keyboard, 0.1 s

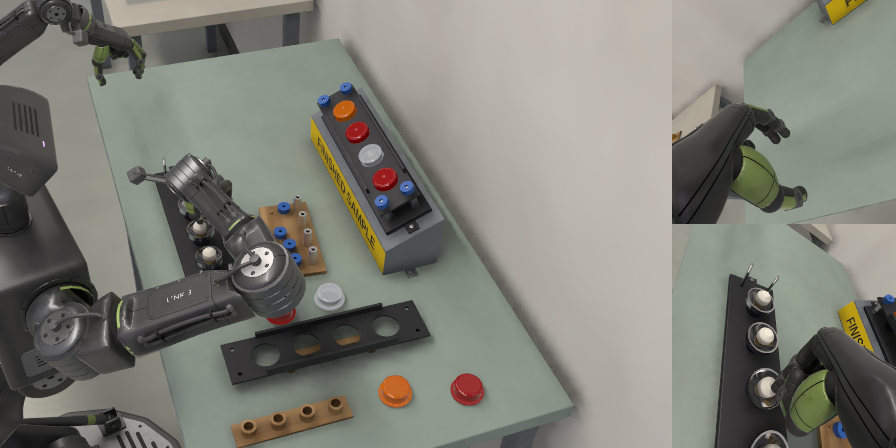R -201 1188 1226, 0 100 0, 14 0 99, 0, tips 21 44 80, 18 41 122, 6 44 74, -10 40 66, -22 39 60. L -417 1128 1600, 1 100 1, -88 1 -47, 62, tips 15 -8 124, 24 -85 125, 7 -85 125, -10 -40 66, -21 -39 60. Base. Camera 1261, 3 70 72, 100 -5 0

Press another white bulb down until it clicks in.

R> index 0 1 0
